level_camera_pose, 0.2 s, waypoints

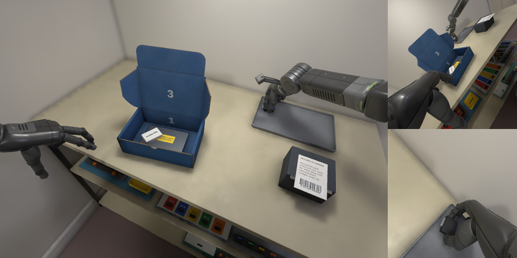R 321 504 609, 0 100 0, 18 0 98, 39, tips 15 18 124, 24 72 125, 7 72 125, -10 40 63, -21 39 57. L -297 392 263, 11 99 8, -74 14 -66, 96, tips 15 12 123, 24 -106 124, 7 -107 125, -10 -40 66, -22 -39 60. Base. Head -13 42. Camera 525, 1 73 68, 100 -2 0
R580626402500600500518500598039t500500500i500500500m500500500r500500500l500500500 L426598316511599508426514434096t500500500i500500500m500500500r500500500l500500500 B500500500 E500500

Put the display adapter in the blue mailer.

R580617402500600500518500598025t501513498i499492499m499494498r500500498l500501498 Li500499500r500499499l500500499
